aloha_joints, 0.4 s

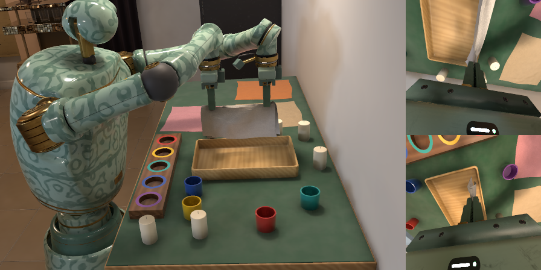R joints 124 -11 -87 73 -112 117 36, 461 128 970, -1 0 -100, -18 98 0, 2. L joints 111 23 -74 69 141 -140 -70, 628 159 971, 0 0 -100, -16 99 0, 2. Torso joints 178. Base. Camera 768 -1058 1467, -25 86 -44, 97 24 -8
[1.946, 0.399, -1.286, 1.208, 2.466, -2.436, -1.230, 0.02, 2.164, -0.189, -1.515, 1.272, -1.960, 2.037, 0.621, 0.02, 0.178, 0.000, 0.000, 0.000]

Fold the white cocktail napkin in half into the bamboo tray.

[1.842, 0.391, -1.259, 1.239, 2.334, -2.370, -1.262, 0.00, 2.064, -0.147, -1.545, 1.362, -2.000, 1.951, 0.701, 0.02, 0.178, 0.000, 0.000, 0.000]
